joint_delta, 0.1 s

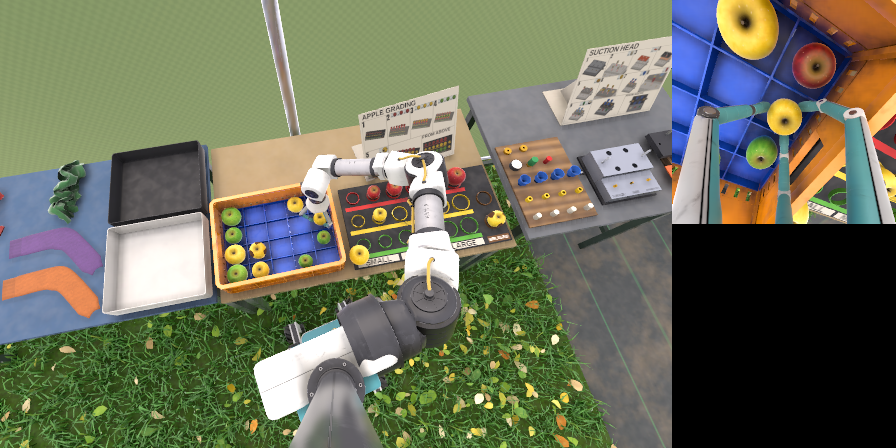R joints 68 36 -104 79 -104 61 -30, 505 -156 42, 0 0 -100, -21 -98 0, 47, tips 0 -29 198, 26 16 199, -26 15 199. Torso joints 495. Base. Camera 29 -30 1253, 33 -14 -93, -39 -92 0

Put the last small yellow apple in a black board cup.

R513508503519503513506485t500524492i468480488m533480487 B500500500
